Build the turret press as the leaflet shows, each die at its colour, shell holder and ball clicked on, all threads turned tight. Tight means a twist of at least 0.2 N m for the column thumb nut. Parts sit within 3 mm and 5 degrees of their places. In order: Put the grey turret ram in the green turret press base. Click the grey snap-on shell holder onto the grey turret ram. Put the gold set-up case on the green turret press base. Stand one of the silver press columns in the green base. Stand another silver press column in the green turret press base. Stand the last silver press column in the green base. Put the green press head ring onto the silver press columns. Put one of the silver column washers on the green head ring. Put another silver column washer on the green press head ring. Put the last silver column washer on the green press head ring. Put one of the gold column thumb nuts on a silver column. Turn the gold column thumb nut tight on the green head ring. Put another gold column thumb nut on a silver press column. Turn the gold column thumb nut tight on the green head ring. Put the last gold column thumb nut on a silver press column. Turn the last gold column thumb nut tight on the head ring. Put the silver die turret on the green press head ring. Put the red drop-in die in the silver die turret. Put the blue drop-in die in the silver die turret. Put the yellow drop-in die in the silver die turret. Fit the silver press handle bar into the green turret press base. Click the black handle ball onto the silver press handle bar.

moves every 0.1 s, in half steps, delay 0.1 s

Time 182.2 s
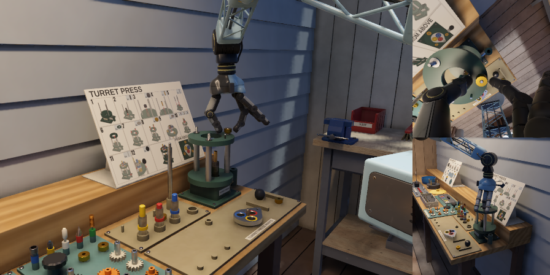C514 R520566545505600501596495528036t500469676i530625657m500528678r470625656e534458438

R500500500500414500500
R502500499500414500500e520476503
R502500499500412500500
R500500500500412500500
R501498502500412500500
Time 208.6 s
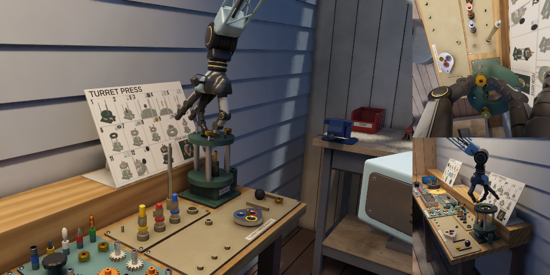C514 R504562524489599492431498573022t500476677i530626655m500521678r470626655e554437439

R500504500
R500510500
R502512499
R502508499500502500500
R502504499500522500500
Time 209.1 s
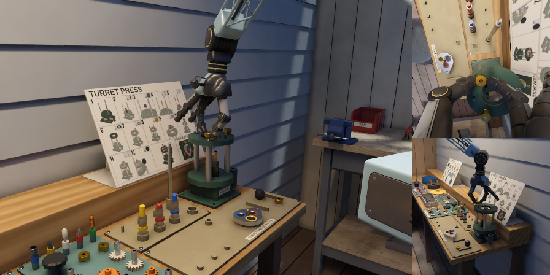C514 R504564524489599492431498573022t500476677i530626655m500521678r470626655e554438439

R502504499500546500500
R502502499500570500500e477488472
R503502498500586500500
R502502496500592500500
R502502496500594500500
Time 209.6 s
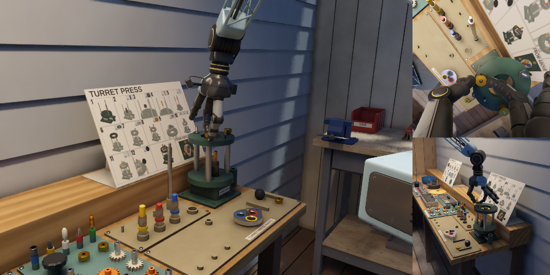C514 R504564524486599498480499598022t500476677i530626655m500521678r470626655e550435434

R500502497500592500500
R500502497500590500500e450506455
R500502497502588499500
R499502498500586497500
R499502498499584498500
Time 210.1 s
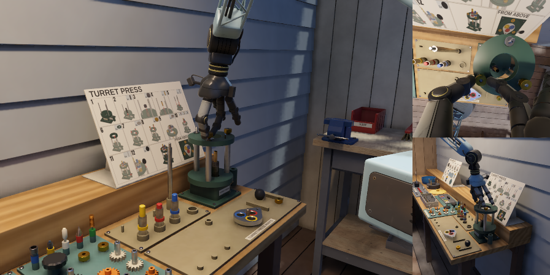C514 R504564523489599509560499580022t500476677i530626655m500521678r470626655e539435423

R499502498500584500500
R499502498502582499500
R499500498500580497500
R497502500499580498500
R497502500499582498500e451550474
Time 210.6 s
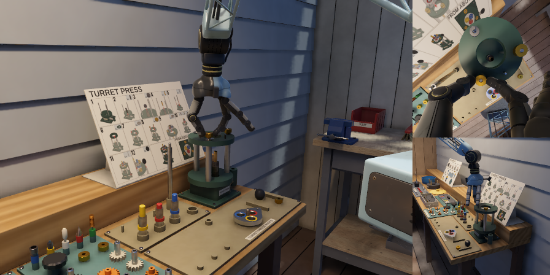C514 R504564523498599513599500515022t500476677i530626655m500521678r470626655e526442414

R497500500500580500500
R497502500502580499500
R497502500499580498500
R498500501499580498500
R497502502499582498500
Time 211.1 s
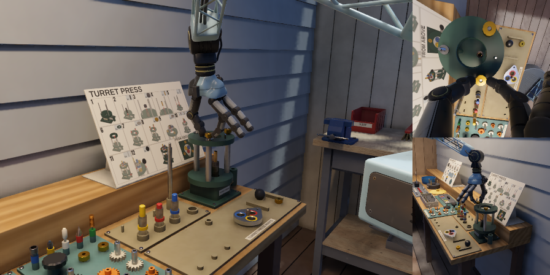C514 R504564523508599510582499443022t500476677i530626655m500521678r470626655e516454410

R498500501500582500500e480548507
R498502501500574500500
R498502501500558500500
R500500500498546501500e488540507
R500500500498528501500e484540499
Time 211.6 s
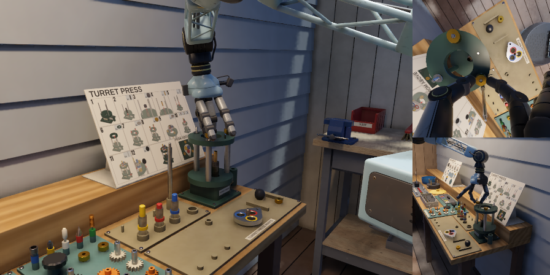C514 R503564524513599503530499404022t500476677i530626655m500521678r470626655e511465411

R497502500500510500500
R500500500
hold
Rt500504499m500494498
R503500500494498512500t500502499m500497499
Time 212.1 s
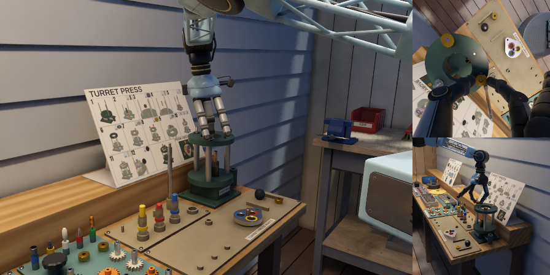C514 R503565524513599502521499402022t500475677i530626655m500520678r470626655e509470411

R507500502486498525500t500499500m500501500
R507500502488488521500
R504500502494474509500t500499500m500501500
R499500498498452501500t500499500m500501500
R500500500500432500500t500497500m500502500
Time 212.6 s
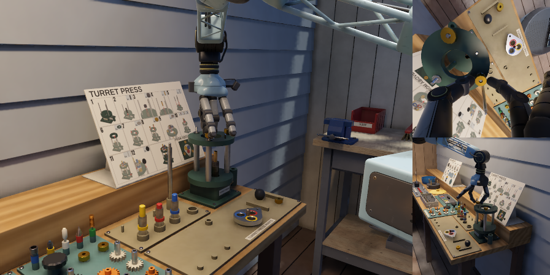C514 R504565524501600495535495407025t500474677i530626655m500522679r470626655e515464417

R503500500500420500500t500494500m500505500e524464512
R503500500500414500500t500494499i500499501m500506499r500499501e541444522
R500498500500410500500t500497499
R500498500500408500500
R499500498500408500500i500499501m500501500r500499501
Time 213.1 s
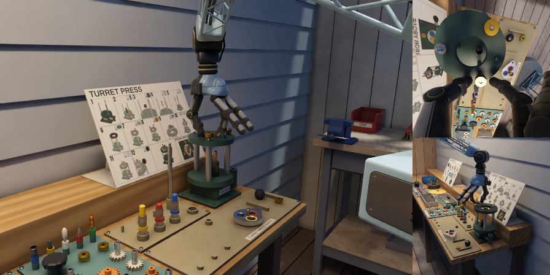C514 R504565524504600497591495459036t500468677i530626656m500528678r470626656e522454420

R499498498501410502500
R503498500501410502500
R503498500500410500500
R499500498500410500500
R500500500500410500500e523476508
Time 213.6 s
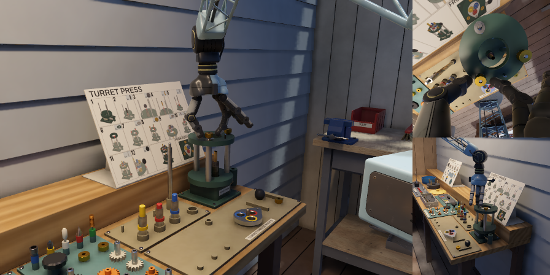C514 R504565524504600501591496542037t500469676i530625657m500529678r470625657e528447422

R502500499500410500500
R500500500501410502500
R500500500501408502500
R503498500500408500500
R502498499500410500500
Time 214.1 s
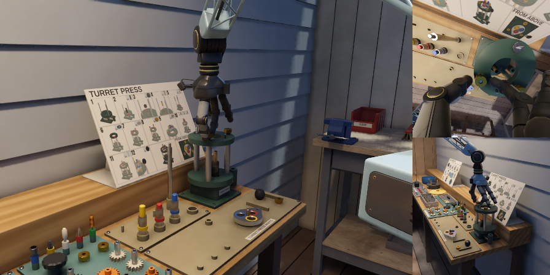C514 R504565524501600505527495596037t500469676i530625657m500529678r470625657e536440425

R500500500500410500500
R503500500500410500500
R503500500500410500500e536488523
R500498500498410501500
R500500500498410501500
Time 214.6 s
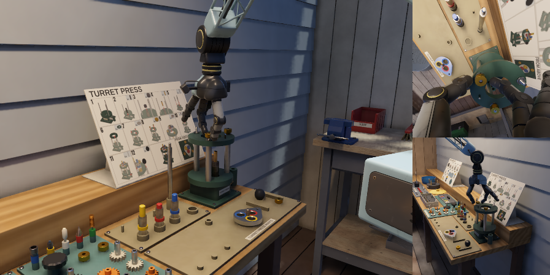C514 R504565524497600505445495584037t500469676i530625657m500529678r470625657e547435431

R503500500500410500500
R503500500500408500500
R499500498498406501500
R500500500498406501500
R501500502501406502500e532506526
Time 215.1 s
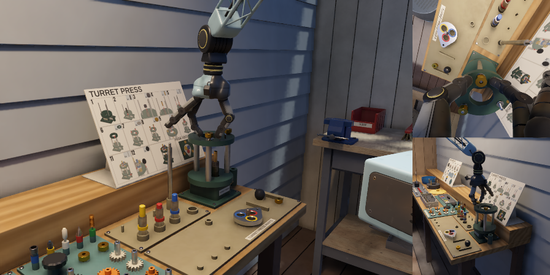C514 R504565524495600501401495512037t500469676i530625657m500529678r470625657e558434439

R501500502501406502500
R499500498500406500500
R501502502500406500500
R501502502498406501500
R500500500498406501500
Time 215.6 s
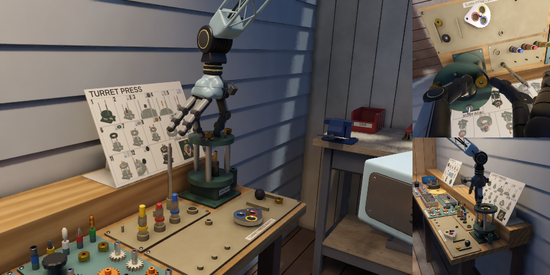C514 R504565524496600497428495430037t500469676i530625657m500529678r470625657e566436446

R500498500500408500500
R502500499500420500500
R500500500500438500500
R500500500500466500500
hold
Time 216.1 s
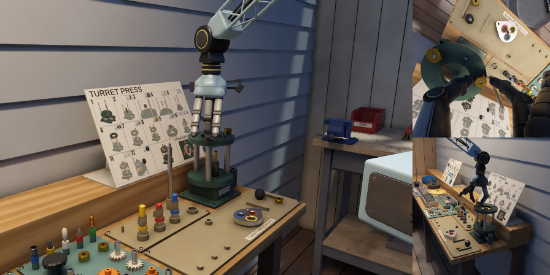C514 R504565524499600495492495400037t500469676i530625657m500529678r470625657e573440452

R499500498
hold
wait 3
R500502500
hold
hold
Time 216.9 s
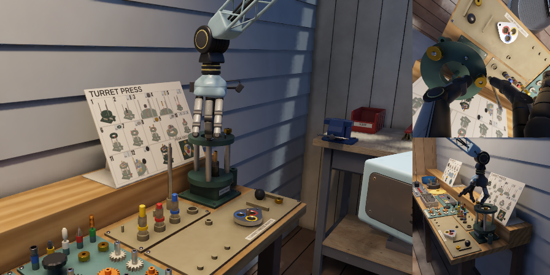C514 R504565524499600495493495400037t500469676i530625657m500529678r470625657e573440452

hold
Rt500509499i500501499m500493500r500501499
Rm500491499
Rm500491499
Rt500504500i500501499m500490499r500501499
Rt500505500m500490499
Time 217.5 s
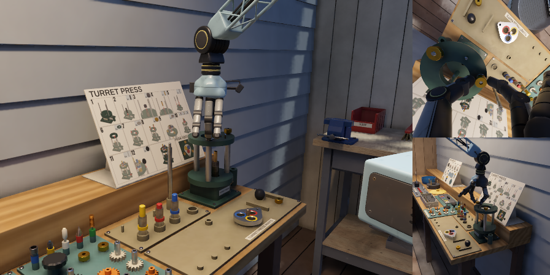C514 R504565524499600495493495400024t500475676i530626656m500522678r470626656e573440453

Rt500507499m500491498
Rt500510498
R500500500t500512497
Rt500513496
Rt500513495
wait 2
R499500496500522500500
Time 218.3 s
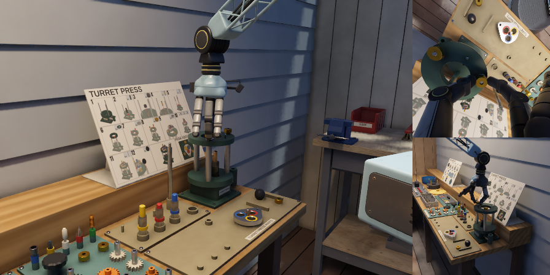C514 R504565524499600495493495400021t500477676i530626655m500522679r470626655e573440453

R499500496500546500500e485490486
R499500496500570500500
R498500497500588500500
R498498497500598500500
R498498497500598500500
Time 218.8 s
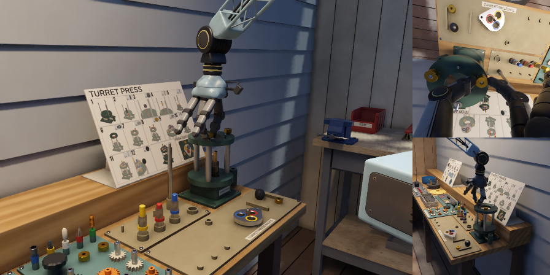C514 R504565524496600496440495420021t500478676i530626655m500523679r470626655e569438449

R499500498500596500500
R499498498500596500500
R497498500500596500500e461490467
R497498500500594500500
R497498500502592499500
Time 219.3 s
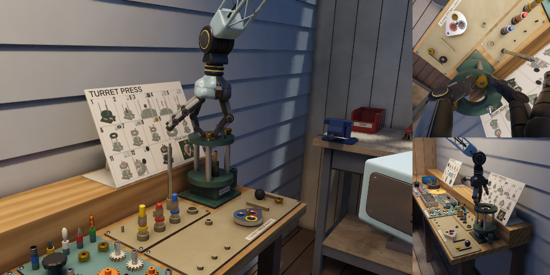C514 R504565524494600500400494497021t500478676i530626655m500523679r470626655e561435442

R498498501502592499500
R498498501500594500500
R498498501500594500500
R500498503500594500500
R500498503499594498500
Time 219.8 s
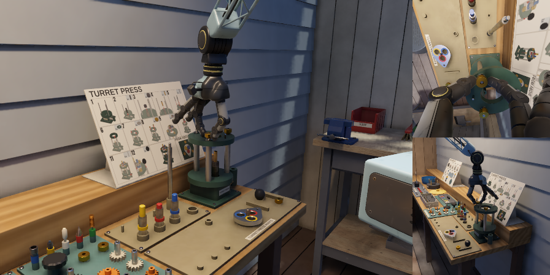C514 R504565523496600503433495574021t500478676i530626655m500523679r470626655e551434435

R500498503500592497500e450514469
R500498503500592497500
R500498503502594499500
R502498503500594500500
R502498503500592500500
